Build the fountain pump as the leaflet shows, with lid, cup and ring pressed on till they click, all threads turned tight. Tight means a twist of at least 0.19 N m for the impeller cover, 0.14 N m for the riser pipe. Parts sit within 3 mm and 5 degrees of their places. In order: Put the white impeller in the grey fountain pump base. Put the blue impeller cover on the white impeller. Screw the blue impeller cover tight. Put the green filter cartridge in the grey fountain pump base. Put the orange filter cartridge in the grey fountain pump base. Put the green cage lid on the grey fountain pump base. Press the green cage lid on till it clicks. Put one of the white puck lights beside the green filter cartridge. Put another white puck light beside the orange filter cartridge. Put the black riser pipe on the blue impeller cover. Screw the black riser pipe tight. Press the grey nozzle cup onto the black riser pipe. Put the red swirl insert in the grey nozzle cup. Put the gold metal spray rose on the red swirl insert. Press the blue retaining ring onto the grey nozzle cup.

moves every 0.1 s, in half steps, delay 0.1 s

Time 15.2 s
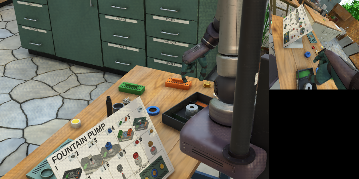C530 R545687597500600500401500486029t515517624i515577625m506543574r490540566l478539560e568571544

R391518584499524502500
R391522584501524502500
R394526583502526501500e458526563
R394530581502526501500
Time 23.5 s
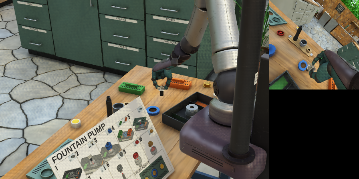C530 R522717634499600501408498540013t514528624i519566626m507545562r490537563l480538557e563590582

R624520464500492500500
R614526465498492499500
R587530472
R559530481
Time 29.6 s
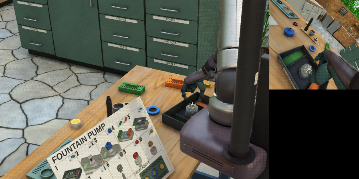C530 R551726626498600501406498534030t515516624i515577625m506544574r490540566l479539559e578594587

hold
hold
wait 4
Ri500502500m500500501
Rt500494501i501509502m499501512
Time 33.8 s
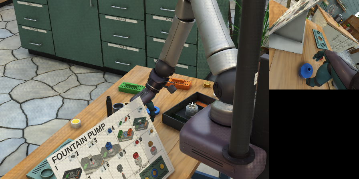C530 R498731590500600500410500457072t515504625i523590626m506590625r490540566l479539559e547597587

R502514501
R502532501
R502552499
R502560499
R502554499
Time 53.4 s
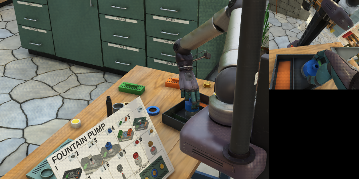C530 R551733626500600500506500400052t515513624i524579625m507580625r490540560l479540554e590625605

R499502498499640502500
R499502498499640502500
R498502499499640502500r500501498l500501499
R498502499500640500500
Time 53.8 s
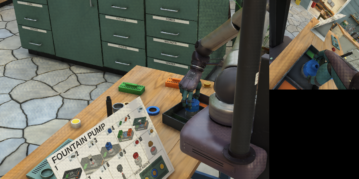C530 R551733626500600500432500427052t515512624i524579625m506580625r490541558l479540552e604622599

R498502499500640500500
R498502499502640501500r500501499l500501499
R500502500501640502500
R500502500502640501500
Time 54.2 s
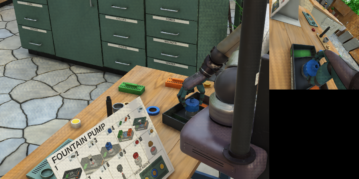C530 R551733626500600500400500499052t515512624i524579625m506579625r490542556l478541551e614615588

R500502500500640500500
R500502500500640500500
R501502498502640501500e514526508
R501502498502640501500e502542532
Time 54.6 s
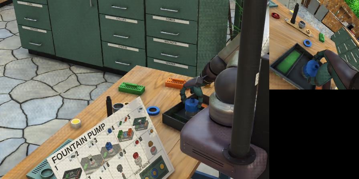C530 R550733626500600499431500572052t515511624i524578625m506579625r490542556l478542551e619611582

R502502499501638498500e476552556
R502502499501638498500
R501502498501638498500e434558581
R501502496501640498500
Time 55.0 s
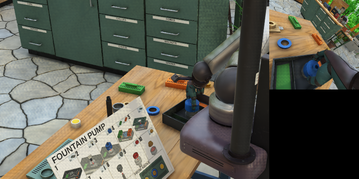C530 R551733626499600500505500600052t514511624i524578625m506579625r490542556l478542551e616618589

R501502496501640498500e423566574
R501502496499638498500t504524496i499491499r499501500
R501502496499638498500e437566553
R499502496499638498500
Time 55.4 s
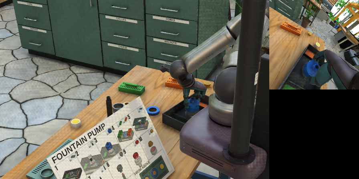C530 R551733626499600500576501565052t514511624i524578625m506579625r490542556l478542551e604628601

R499502496499640498500e464564533
R499502496498640499500
R499502496498640499500e479534515
R499502498498638499500
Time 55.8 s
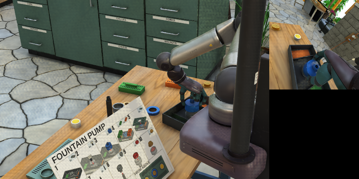C530 R551733626499600501599501489052t515512624i524579625m506579625r490543556l478542551e598638607

R499502498498638499500
R499502498500638500500
R499502498500616500500
R499502498500572500500
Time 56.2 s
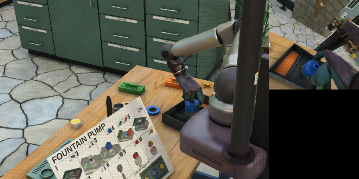C530 R551733626500600500562500421052t515512624i524579625m506580625r490543556l478542551e598642607

R498502499499534502500
hold
hold
hold
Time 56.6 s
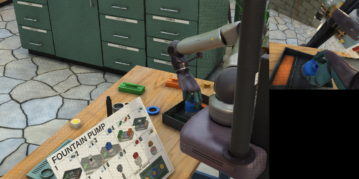C530 R551733626500600500542500409052t516513624i524580625m506580625r490543556l478542551e601644606

Rt501518498i499491499m500492499
Rt500506500i499497500m500497500
Rt500499500i500501500m500501500
Rt500497500i500503500m500503500
Rt500495500i500505500m500505500
Rt500492500i500508500m500508500r500499502l500499504
Rt500495500i500506500m500506500r500498506l500499503
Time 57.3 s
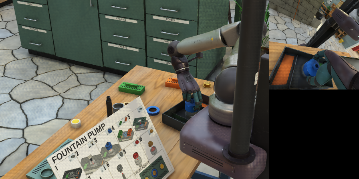C530 R551734626500600500542500409061t515508624i524584625m506584625r490543556l478541551e601644606

Ri500503500m500503500r500499504l501498506
R501498496500492500500l501499503
R501498496500454500500t500501500r500500502l500500503
R501498496500410500500l500500502
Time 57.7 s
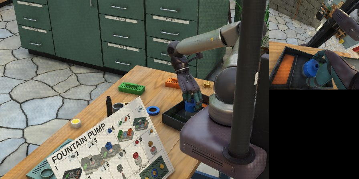C530 R551734626500600500545500411070t515504624i524589625m506589625r490541561l478539556e601644606

R499498498502380499500r500500502e460470510
R501498498502366499500r500500502
R501498498501364498500r500500502l501500501e480460498
R501496498501362498500r500500502l501500501
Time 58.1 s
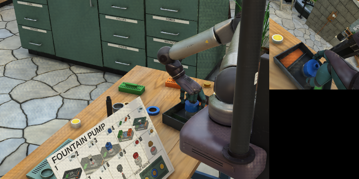C530 R551734626499600501591501459069t515505624i524589625m506589625r490541564l478539558e596640608

R499496498501362498500e506452485
R499498498500362500500l500500501
R501498498500362500500r500499501e536448468
R501498498500362500500
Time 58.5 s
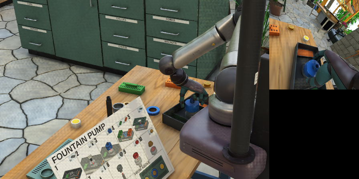C530 R551734626499600500593500538069t515505624i524589625m506589625r490541565l478539559e596632605

R499498496501362498500e560444450
R499498496502362499500
R499496496502362501500e578450428
R501496496502364501500
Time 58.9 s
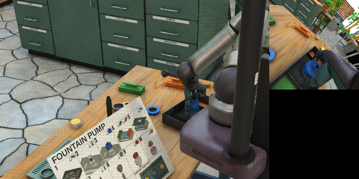C530 R551734626500600500536500593069t515505624i524589625m506589625r490540566l478539560e605622598

R501496496500362500500e573456423
R503498497500362500500
R504498499500362500500
R504498499501362502500
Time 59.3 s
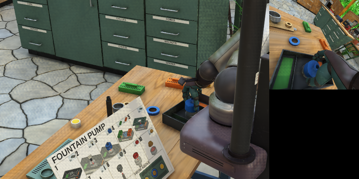C530 R550734626501600500457500590069t515505624i524589625m506589625r490540566l478539560e616614586

R504498499499362502500
R506498500499364502500e501518511
R506500502500364500500
R503498503500362500500
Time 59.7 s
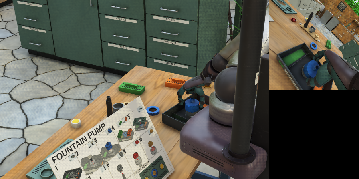C530 R550734625500600501405500531069t515505624i524589625m506589625r490540566l478539560e619613583

R503498503498362499500
R503498503498362499500
R501498502498364499500
R499498502498364499500
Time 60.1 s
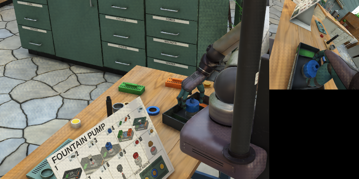C530 R551734625500600501412500452069t515505624i524589625m506589625r490540566l478539560e614619591

R499498502498364499500
R497498503500364500500
R497496503500362500500
R496496501501362498500
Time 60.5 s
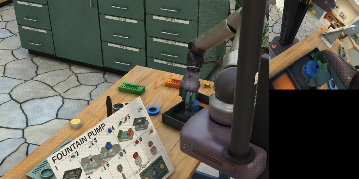C530 R551734626499600500474500403069t515505624i524589625m506589625r490540566l478539560e601626601

R496496501501362498500
R496498501501370498500
R496498501501408498500
hold
